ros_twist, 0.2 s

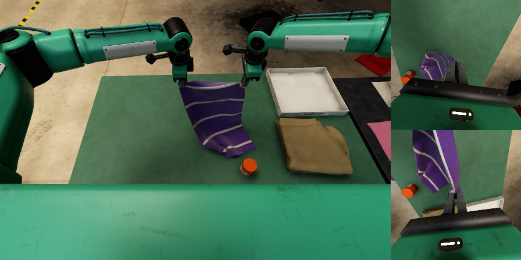R 634 -192 1080, 10 0 -99, 99 1 10, 8. L 630 51 1080, 10 0 -100, 99 4 10, 6. Base. Head 0 60. Camera 124 -1 1603, 49 0 -87, 0 -100 0

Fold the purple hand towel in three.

right_twist: {linear: {x: 0.002, y: 0.089, z: 0.150}, angular: {x: 0.00, y: -0.13, z: -0.08}}
right_gripper: {position: 0.005}
left_twist: {linear: {x: 0.009, y: 0.094, z: 0.148}, angular: {x: -0.02, y: -0.11, z: -0.08}}
left_gripper: {position: 0.007}
cmd_vel: {linear: {x: 0.000, y: 0.000}, angular: {z: 0.00}}
head: {pan: 0.00, tilt: 0.00}
